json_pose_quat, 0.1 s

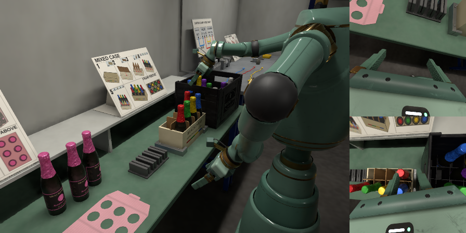R 551 -86 274, 55 13 -83, 23 -97 0, 46. L 280 369 84, 64 0 -77, 0 -100 1, 110. Base. Camera 41 994 610, 45 -79 -41, -87 -50 1
{"right": {"position": [0.551, -0.086, 0.274], "rotation": [0.033, -0.949, -0.112, -0.292], "gripper": 0.046}, "left": {"position": [0.280, 0.369, 0.084], "rotation": [0.002, 0.940, 0.003, 0.342], "gripper": 0.110}, "base": [0.000, 0.000, 0.000]}

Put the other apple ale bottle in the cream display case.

{"right": {"position": [0.536, -0.135, 0.273], "rotation": [0.024, -0.949, -0.077, -0.306]}}
